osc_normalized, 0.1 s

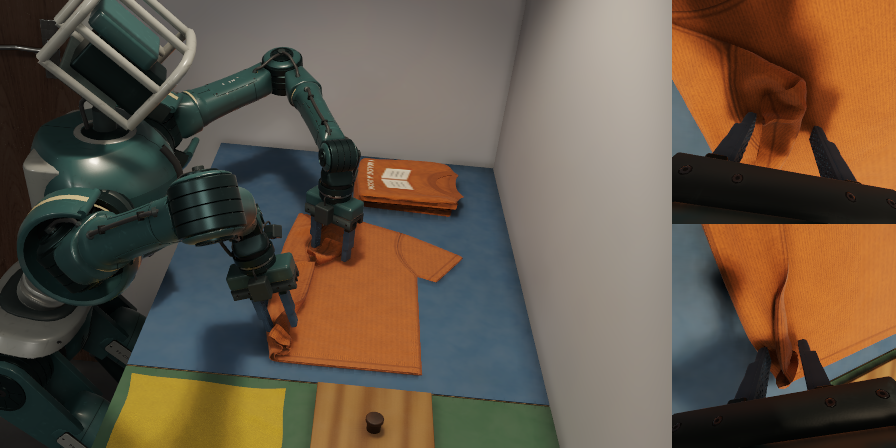R 348 -105 837, 35 0 -94, 94 0 35, 34. L 420 165 824, 0 0 -100, 84 -54 0, 65. Base. Camera 445 -1215 1708, -1 86 -51, 100 6 8

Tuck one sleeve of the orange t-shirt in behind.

[0.000, 0.000, 0.000, 0.000, 0.000, 0.000, 0.38, 0.008, -0.001, -0.001, 0.000, 0.000, 0.000, -0.06, 0.000, 0.000, 0.000]
